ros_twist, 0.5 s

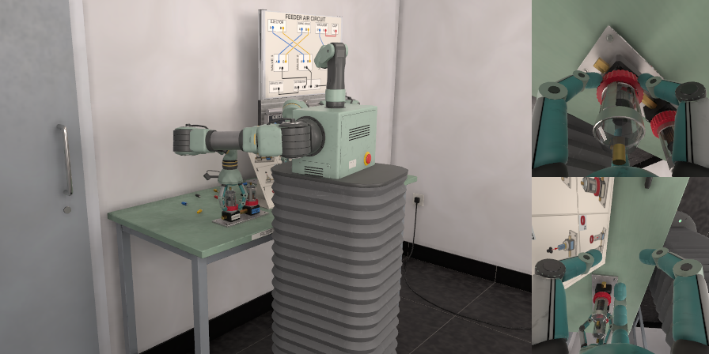R 375 -279 174, 0 0 -100, -86 50 0, 53, tips 0 -34 147, 30 17 147, -30 17 146. L 451 34 66, 0 0 -100, 89 -45 0, 51, tips 0 33 146, 29 -16 146, -30 -17 146. Base. Camera -776 1480 632, 57 -79 -23, -81 -59 0

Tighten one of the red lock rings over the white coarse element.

right_twist: {linear: {x: 0.001, y: 0.000, z: 0.000}, angular: {x: 0.00, y: 0.00, z: 0.00}}
right_gripper: {position: 0.053}
right_thumb: {thumb_x: 0.000, thumb_y: 0.000, thumb_z: 0.000}
right_index: {index_x: 0.000, index_y: 0.000, index_z: 0.000}
right_middle: {middle_x: 0.000, middle_y: 0.000, middle_z: 0.000}
left_twist: {linear: {x: -0.001, y: 0.000, z: -0.001}, angular: {x: 0.00, y: 0.00, z: -2.25}}
left_gripper: {position: 0.036}
left_thumb: {thumb_x: 0.000, thumb_y: 0.000, thumb_z: 0.000}
left_index: {index_x: 0.000, index_y: -0.001, index_z: 0.002}
left_middle: {middle_x: -0.002, middle_y: -0.001, middle_z: 0.002}
cmd_vel: {linear: {x: 0.000, y: 0.000}, angular: {z: 0.000}}
